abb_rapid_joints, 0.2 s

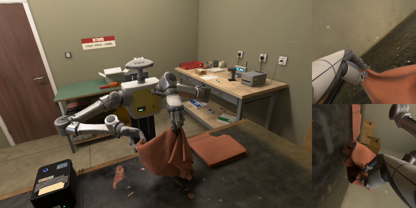R joints 46 76 -51 133 13 -34 2, 643 -210 191, 92 -7 -39, 13 99 11, 0, tips 19 51 131, 25 62 136, 7 59 134, -12 53 132. L joints 92 31 -52 94 48 -91 65, 729 -42 331, 26 -5 -97, -95 17 -26, 0, tips 19 -54 130, 28 -66 137, 5 -60 135, -11 -54 131. Torso joints 624. Base. Camera 1349 -339 768, -86 29 -42, 36 93 -8
T_ROB_R: MoveAbsJ [45.6,76.5,-50.8,133.4,13.3,-33.8,1.8], vmax, fine, tool0;
T_ROB_R: g_MoveTo 0.0;
T_ROB_R: Set_thumb [19.0,51.2,130.7];
T_ROB_R: Set_index [25.4,62.2,136.4];
T_ROB_R: Set_middle [6.5,58.6,134.4];
T_ROB_R: Set_ring [-11.5,53.5,131.7];
T_ROB_L: MoveAbsJ [92.2,30.7,-52.5,94.1,48.3,-90.7,64.6], vmax, fine, tool0;
T_ROB_L: g_MoveTo 0.0;
T_ROB_L: Set_thumb [19.5,-53.8,129.6];
T_ROB_L: Set_index [28.0,-65.7,137.1];
T_ROB_L: Set_middle [5.4,-59.6,135.3];
T_ROB_L: Set_ring [-11.3,-53.9,131.0];
Set_torso [624.2];
Set_base [0.0,0.0,0.0];

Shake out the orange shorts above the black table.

T_ROB_R: MoveAbsJ [45.3,77.9,-46.5,133.8,18.0,-34.6,8.9], vmax, fine, tool0;
T_ROB_R: Set_thumb [23.0,82.1,112.4];
T_ROB_R: Set_index [20.1,33.2,122.3];
T_ROB_R: Set_middle [5.9,47.5,128.3];
T_ROB_R: Set_ring [-11.6,54.0,131.6];
T_ROB_L: MoveAbsJ [91.7,31.0,-52.5,94.6,48.1,-90.6,64.6], vmax, fine, tool0;
T_ROB_L: Set_thumb [22.4,-81.0,112.3];
T_ROB_L: Set_index [19.9,-35.0,123.0];
T_ROB_L: Set_middle [5.6,-46.7,128.2];
T_ROB_L: Set_ring [-11.3,-54.0,131.3];
